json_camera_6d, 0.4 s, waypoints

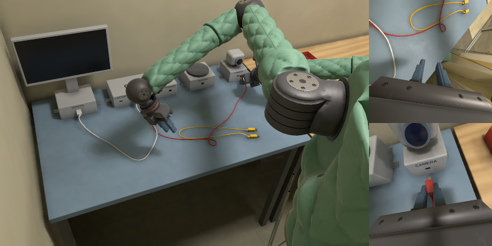R 295 -206 1695, -30 10 95, 92 -23 31, 17. L -55 22 1288, 48 63 61, 75 5 -65, 28. Base. Camera 1042, 5 -73 -69
{"right": {"position": [0.295, -0.206, 1.695], "rotation": [-0.252, -0.967, 0.023, 0.922, -0.233, 0.311], "gripper": 0.017}, "left": {"position": [-0.055, 0.022, 1.288], "rotation": [0.442, -0.776, 0.451, 0.755, 0.050, -0.654], "gripper": 0.028}, "base": [0.000, 0.000, 0.000]}

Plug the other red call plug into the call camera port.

{"right": {"position": [0.295, -0.210, 1.706], "rotation": [-0.257, -0.966, 0.030, 0.918, -0.235, 0.320], "gripper": 0.000}, "left": {"position": [-0.063, 0.022, 1.282], "rotation": [0.471, -0.759, 0.450, 0.741, 0.064, -0.669], "gripper": 0.028}, "base": [0.000, 0.000, 0.001]}
